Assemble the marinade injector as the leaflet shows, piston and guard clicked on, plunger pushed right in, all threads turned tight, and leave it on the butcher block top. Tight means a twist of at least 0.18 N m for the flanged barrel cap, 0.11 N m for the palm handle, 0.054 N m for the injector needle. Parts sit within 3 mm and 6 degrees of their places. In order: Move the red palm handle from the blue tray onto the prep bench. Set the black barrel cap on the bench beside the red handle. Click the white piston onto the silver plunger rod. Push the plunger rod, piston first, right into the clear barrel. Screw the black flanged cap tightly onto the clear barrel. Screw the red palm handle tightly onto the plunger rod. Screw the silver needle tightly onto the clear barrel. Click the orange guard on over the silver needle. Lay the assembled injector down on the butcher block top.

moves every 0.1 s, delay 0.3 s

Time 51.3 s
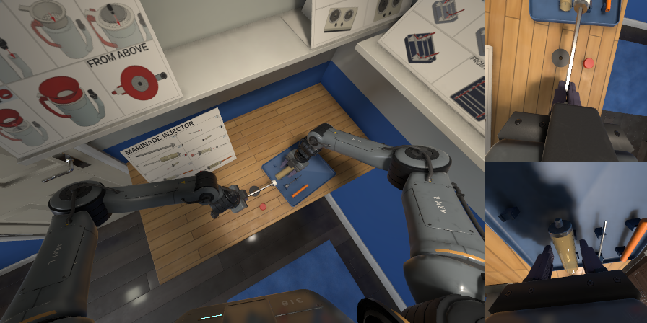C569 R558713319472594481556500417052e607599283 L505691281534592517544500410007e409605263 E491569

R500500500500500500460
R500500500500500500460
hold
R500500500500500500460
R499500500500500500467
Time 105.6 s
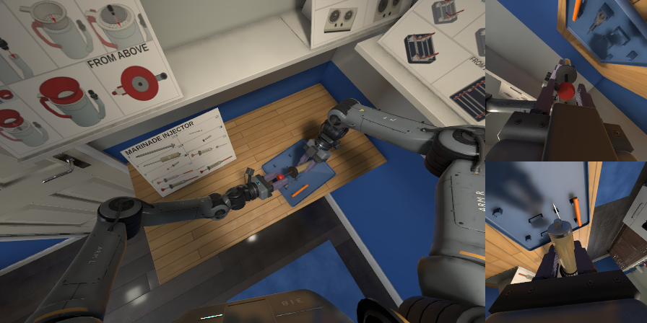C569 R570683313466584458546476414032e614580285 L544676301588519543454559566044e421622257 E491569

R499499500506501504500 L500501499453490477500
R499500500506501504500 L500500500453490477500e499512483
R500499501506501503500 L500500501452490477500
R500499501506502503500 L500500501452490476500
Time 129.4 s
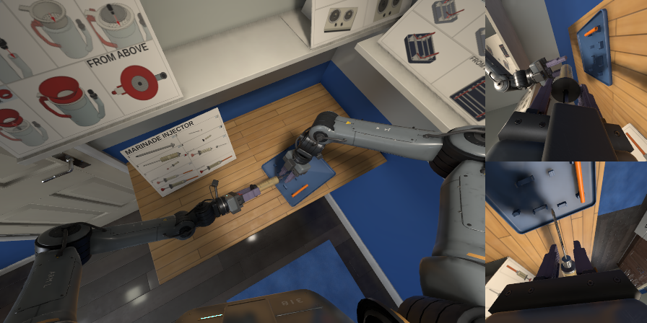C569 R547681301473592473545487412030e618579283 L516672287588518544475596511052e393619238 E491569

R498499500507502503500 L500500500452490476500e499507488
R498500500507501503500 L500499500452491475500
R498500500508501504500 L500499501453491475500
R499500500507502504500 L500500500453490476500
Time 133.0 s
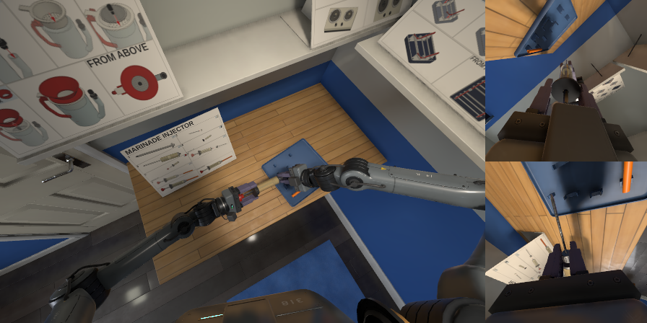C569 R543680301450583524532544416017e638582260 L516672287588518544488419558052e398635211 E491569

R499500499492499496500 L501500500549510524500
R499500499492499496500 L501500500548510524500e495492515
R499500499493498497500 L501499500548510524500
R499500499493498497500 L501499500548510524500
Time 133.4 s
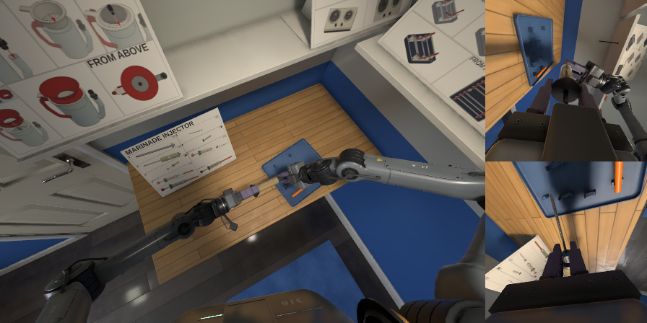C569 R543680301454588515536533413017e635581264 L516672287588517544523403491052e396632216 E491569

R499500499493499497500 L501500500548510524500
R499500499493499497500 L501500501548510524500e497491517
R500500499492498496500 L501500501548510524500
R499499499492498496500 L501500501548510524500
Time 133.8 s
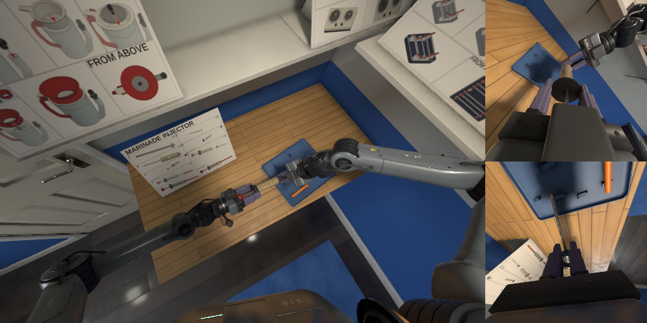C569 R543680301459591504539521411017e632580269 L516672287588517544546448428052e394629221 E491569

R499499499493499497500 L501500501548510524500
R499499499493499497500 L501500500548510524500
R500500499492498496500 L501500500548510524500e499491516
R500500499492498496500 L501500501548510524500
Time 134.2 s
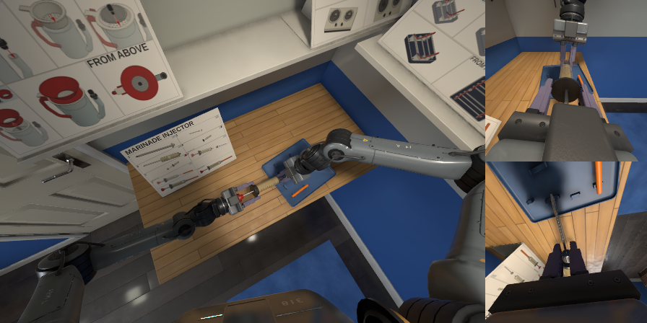C569 R544680300464593493542509410017e627580275 L516672287588517543538528412052e393626227 E491569

R500499499493498497500 L500500501547510524500
R500499498493498497500e487496511 L500500500547509524500
R500500499493498496500 L500500500548509524500
R500499499493499496500 L500500501548510524500e502490516
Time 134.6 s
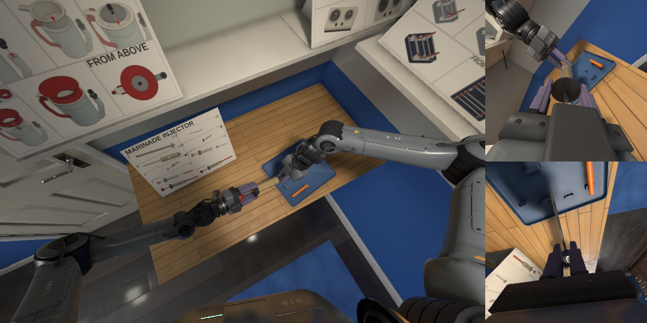C569 R544680300469593481544497410017e622579279 L516672287589517543505589454052e393622233 E491569

R500500499492499497500 L500500501548510524500
R500500499492498497500 L501500501548509524500
R501499499493498496500 L501500501548509524500
R500499499493499496500 L500499501548509524500e505491515
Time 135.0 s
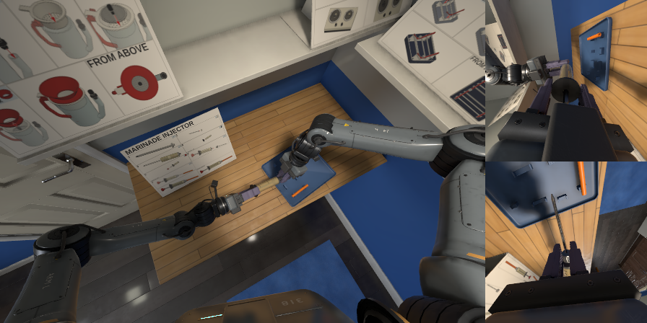C569 R544680299475592471546485412017e616579284 L516672286589518543469591527052e393619239 E491569

R500500499493499496500 L500500501548509524500
R500500499493499497500 L500500502548509524500
R501499499493499497500 L500500501548509523500
R500499499493499496500 L500499501545508522500e507492514
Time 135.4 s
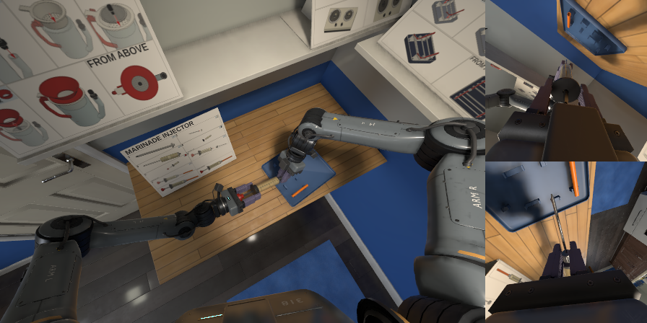C569 R544680299481590460547472416017e609579288 L516672286588518543453533582052e395615245 E491569

L500500501528505514500
R500500500
hold
hold
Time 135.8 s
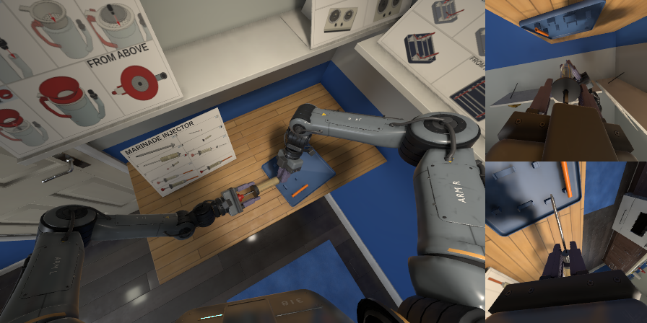C569 R544680299486586451546462420017e602580292 L516672286588518544466460585052e397612250 E491569

L500499501
hold
R500500500500499500513
hold
hold
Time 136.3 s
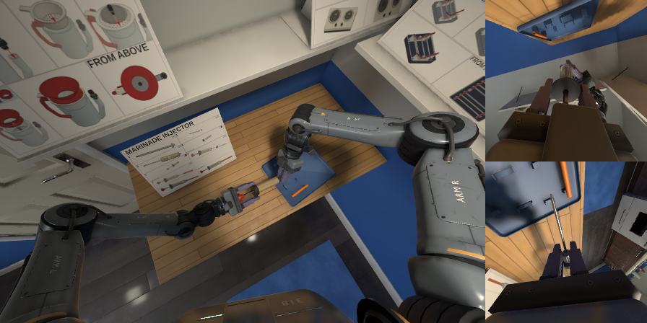C569 R544680299486586451546462420017e601580292 L516672287588518543467457584052e398611251 E491569

hold
R500500500
hold
R500500500501501501500 L500499500495499497500
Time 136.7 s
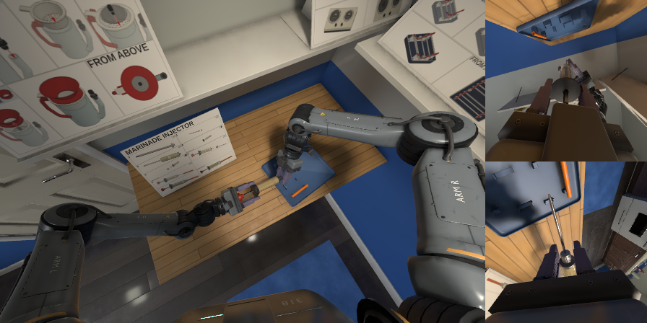C569 R544680299486586451547462420030e601580292 L516672287588518544467457584052e398611251 E491569

R500500500503501502500 L500500500476495487500
R500500501506501503500 L500500500459492479500
R500501501507502503500 L500500500453491476500
R500500501507502504500 L500499500453490476500e495507488
R499500501507501504500 L500499499453490476500
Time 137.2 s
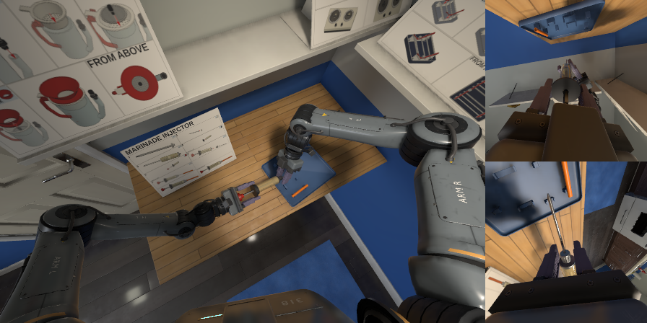C569 R544680299484587454547465419030e605579291 L516672287588518544459484590052e396613248 E491569

R499500501507501504500 L500499500453490476500
R499500501507502504500 L499500500452490476500
R501500501507502503500 L500499500452491475500e497507488
R500500501507501503500 L500499500453491475500
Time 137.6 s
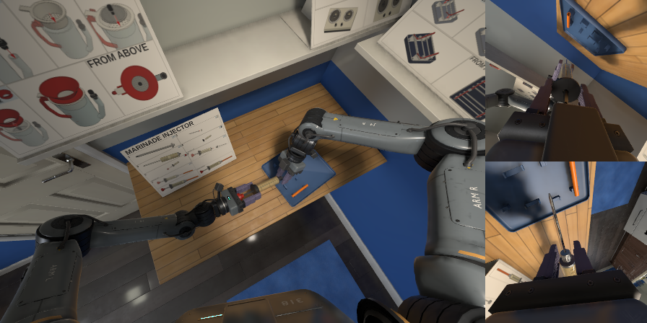C569 R544680299479590463547476415030e610579288 L516672287588518544454552572052e395616244 E491569

R499500501507501504500 L500499500453490476500
R500500501507502504500 L500500500452490476500
R500500501507502504500 L500499500452491476500e499507489
R499500501508501504500 L500499500453491476500
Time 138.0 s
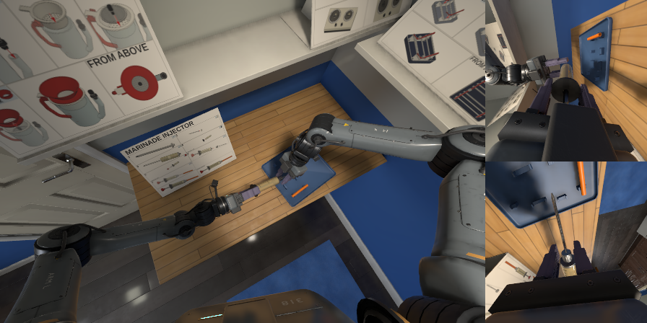C569 R544680300474593473546487412030e617579284 L516672287589518543477597508052e393619238 E491569

R499500501508501504500 L500499500453490476500
R500500500507502503500 L500500499452490476500e501507488
R500500500507502503500 L500499500452491476500
R499500501507501504500 L500499501453491476500
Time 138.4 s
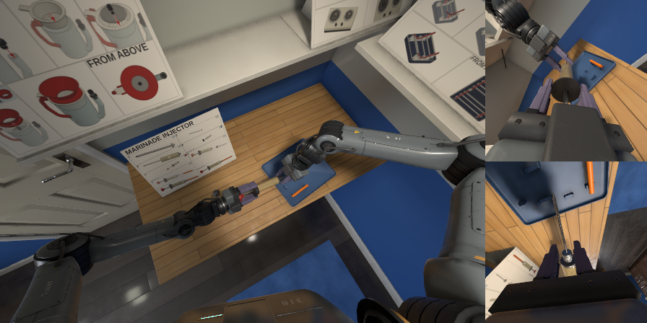C569 R543680300468593484544500410030e623580279 L516672287589518543514578439052e393623232 E491569

R500500501507501504500 L500500500453490476500
R500500501507502504500 L500499500453490475500e502507488
R500500501507502504500 L500499500452490475500
R500500501507501504500 L500499501452491476500
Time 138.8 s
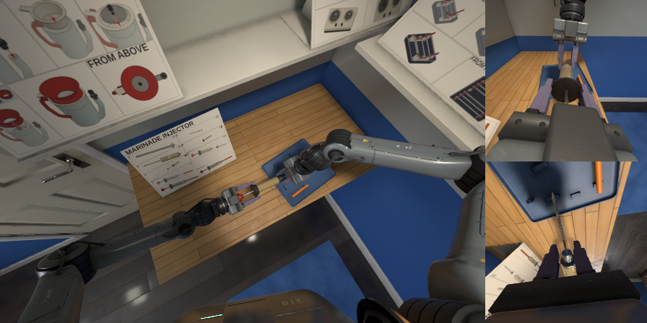C569 R543680300462593495542512410030e628580274 L516672287589518543542507410052e393626226 E491569

R500500501507501503500 L501500500453491476500
R500500500507502503500 L500500500453490476500e504507488
R499499501507502504500 L500500500452490475500
R499499501507501504500 L500499500452490475500
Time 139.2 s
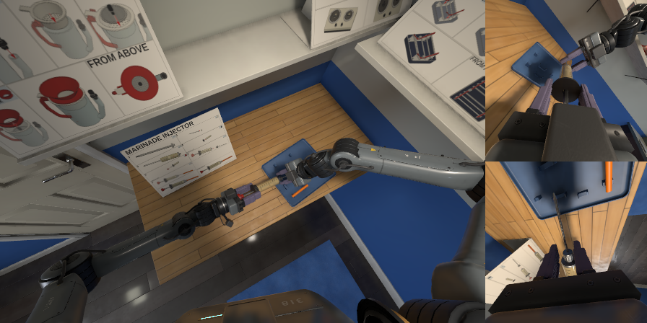C569 R543680301457590506539524411030e632581269 L516672287588518543543432440052e394629221 E491569

R500500501507501504500 L500499500453491476500
R500500500508502504500 L500499500453491476500e505506489
R500499501507502503500 L500499500459491479500
L500500500477495488500
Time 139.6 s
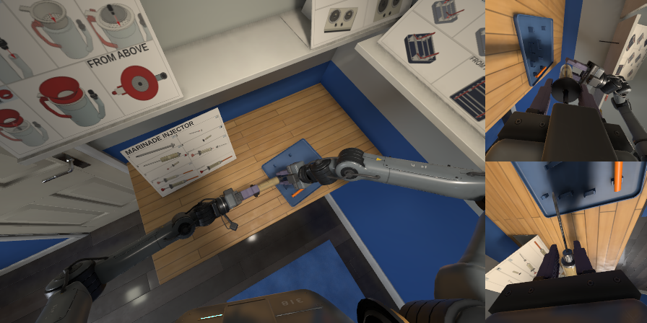C569 R543680301453587516535536413030e636582264 L516672287588517544514402510052e397633215 E491569

L500500500493499496500
hold
R500500500500500500492
L500499500500500499500
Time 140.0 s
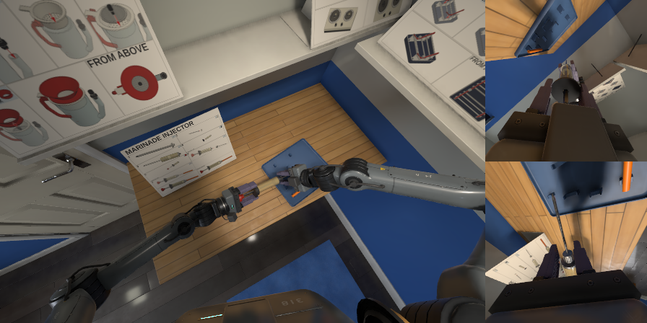C569 R543680301450583525532544416030e638582260 L516672286588518544485423562052e399635211 E491569

hold
hold
R500500500500500500492
hold
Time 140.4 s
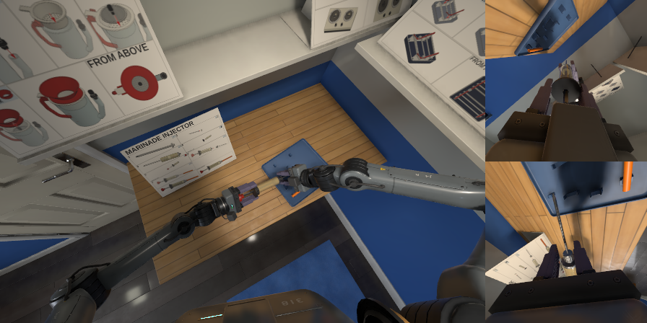C569 R543680301450583525532544416028e638582260 L516672287588518544484424563052e399635211 E491569

R499500500500500500493
hold
R499499500500500501493
hold
R499499499500500500500 L501500500506501503500
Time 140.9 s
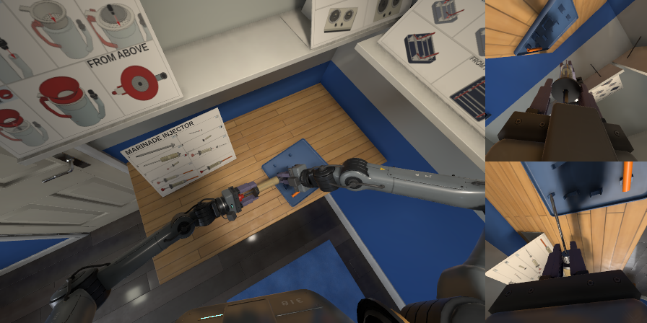C569 R543680301450583525532544416017e638583260 L516672287588517544484424563052e399635211 E491569

R499500499498499499500 L501500500524505512500
R499500499496499499500 L501500501541508520500
R499499500496499498500 L500499501548509524500e493492516
R499499499496499498500e494497509 L500499501548510524500
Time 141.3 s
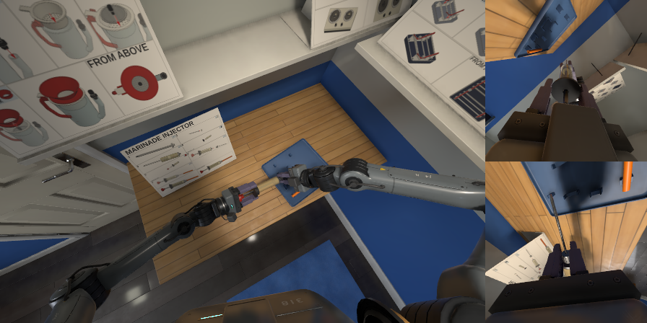C569 R543680301450583525532544416017e638583260 L516672286588517544488418556052e398635211 E491569

R499500500496499498500 L501500501548510524500
R500500500496499498500 L501500501549510524500
R499500498496499499500 L501500500549510524500
R499500499496499499500 L500500500548510524500
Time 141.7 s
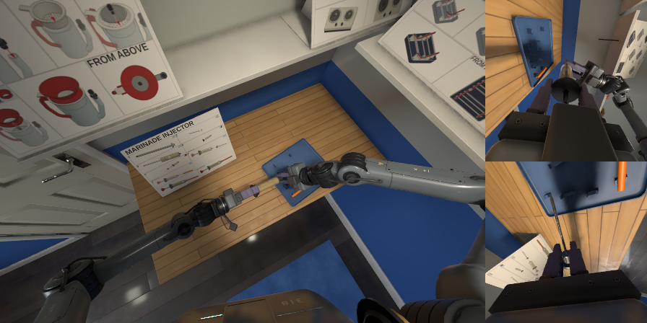C569 R543680301452586519534538414017e637582263 L516672287588517544525404488052e396632216 E491569

R499500499496499498500 L501500500547510524500e497491516
R499500499496499498500 L501500501548510524500
R499499500496499498500 L501500501548510524500
R500499499496499498500 L501500500548510524500e498492515
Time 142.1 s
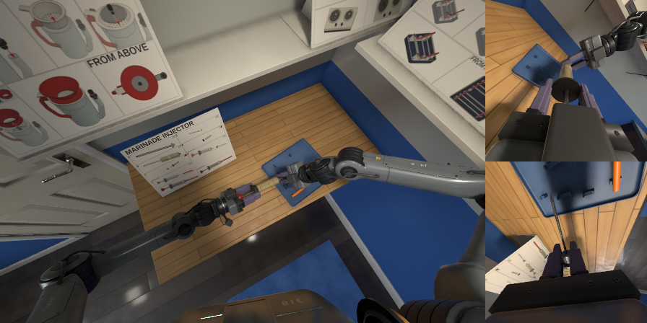C569 R543680301455588513537531412017e634581266 L516672287588517543547461420052e394628223 E491569

R499499499496499499500 L501500500548510524500
R499500500496499499500 L501500501548510524500
R499500499496499498500 L501500500547510524500e500491515
R500499499496499498500 L501500500547510524500
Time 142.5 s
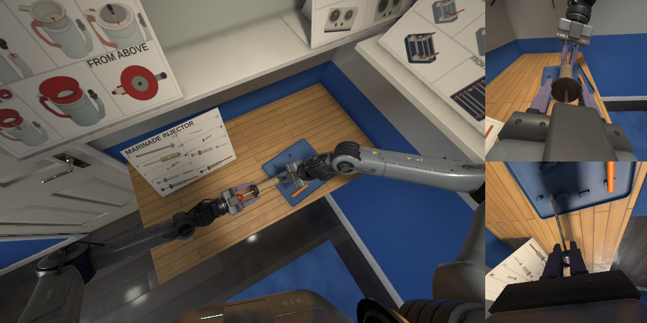C569 R543680300457590508538526411017e633580268 L516672287589517543537532413052e393625227 E491569

R500499500496499498500 L501500501548510524500
R500500500496499498500 L501500501548509524500
R499499500496499499500 L501500500548509524500e502490516
R500499499496499498500 L501500500548510524500
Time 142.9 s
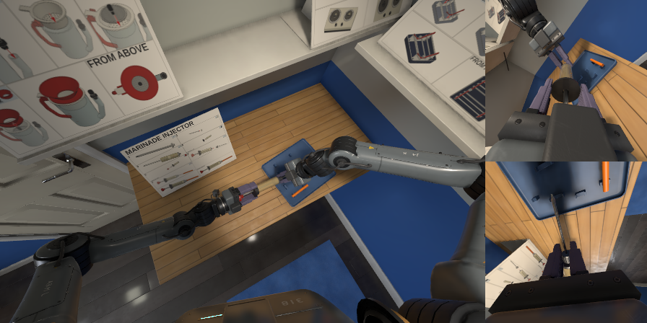C569 R543680300460592502540519410017e631580271 L516672287589517543503590457052e393622233 E491569

R499499500496499498500 L501500501548510525500
R499500500496499498500 L501501501547509525500
R500500500496500498500 L501500501547509524500
R500499499496500499500 L501500501548509524500e505491516
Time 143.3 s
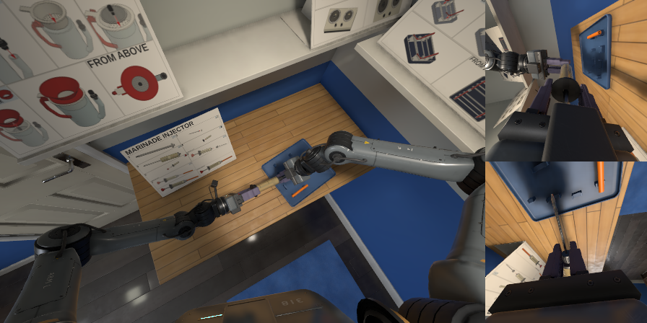C569 R543680300463593496541512410017e628580273 L516672287589517543468590531052e393619239 E491569

R500499499496500499500 L501500501548509524500
R500500499496499498500 L500500501548510524500
R499500499496499498500 L500500501548510524500
R500500500496499498500 L501500501542508521500
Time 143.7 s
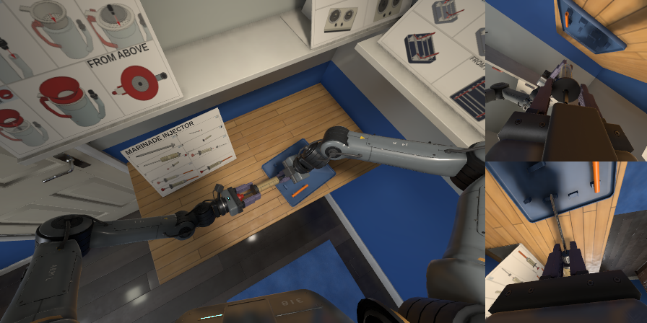C569 R543680300465593489543505410017e625580277 L516672286588518544453520586052e395614246 E491569

L501499501524505511500
hold
L501499501501500500500
hold
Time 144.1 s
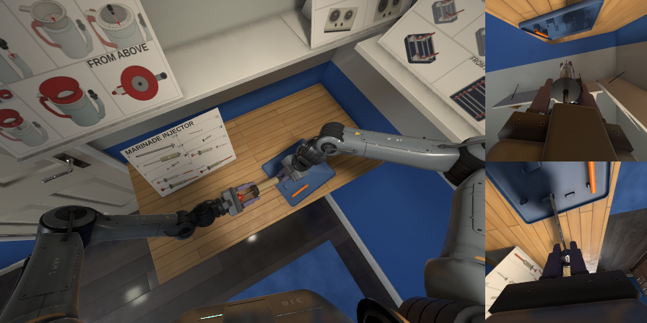C569 R543680300468593484544500410018e623580279 L516672286588518544466459585052e397612250 E491569

hold
hold
L501499500499499499500
L501499500498499498500
hold
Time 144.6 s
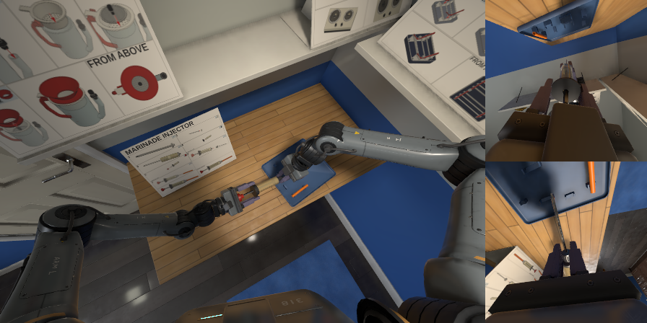C569 R543680300468593484544500410017e622580279 L516672287588518543467457584052e397611251 E491569

hold
R500500500500501501515
hold
hold
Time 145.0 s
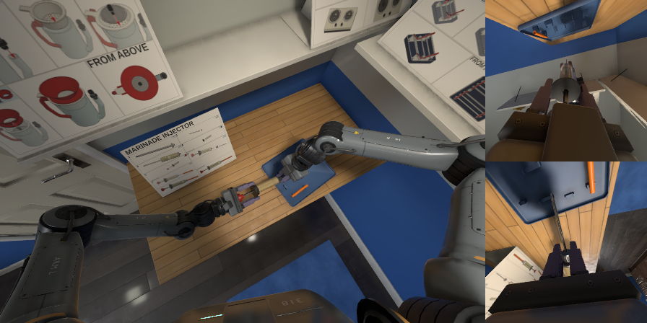C569 R543680300468593484544499410017e622580279 L516672286588518543467459585052e397612250 E491569

hold
L500500501
R500500500
hold
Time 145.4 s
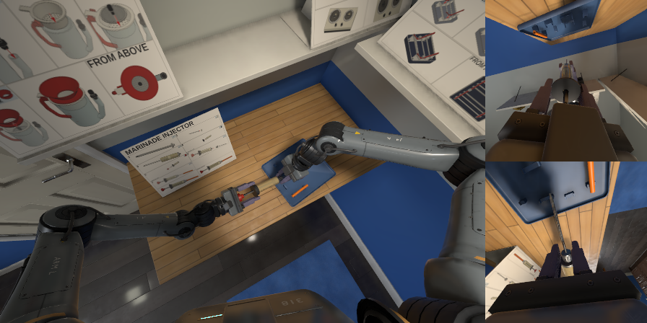C569 R543680300467593484544500410031e623580279 L516672287588518544466459585052e397612250 E491569

hold
R513503504501498498500 L482496491e486491495
R525507508502497497500 L464494482e472484486
R528510504502497497500 L458499479e470486478
R529512498502497496500 L464503482497499497500e473494471
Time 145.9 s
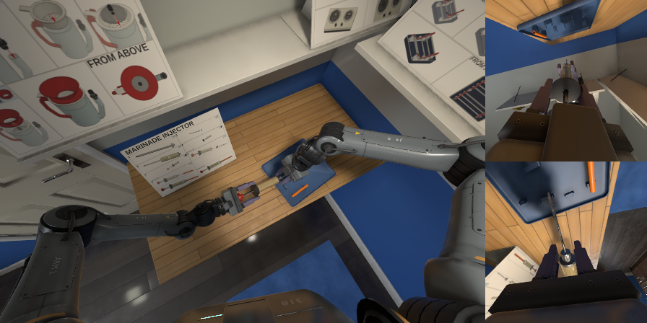C569 R544680300468593484544500410032e623579278 L516672286588518544466459585052e395610250 E491569

R529514494502497496500 L479504489480496489500e481501473
R527514491502497497500 L493502496463493481500e490504482
R528513491502497496500 L500499500456491478500e496504489
R528515491502497496500 L500499500455491477500
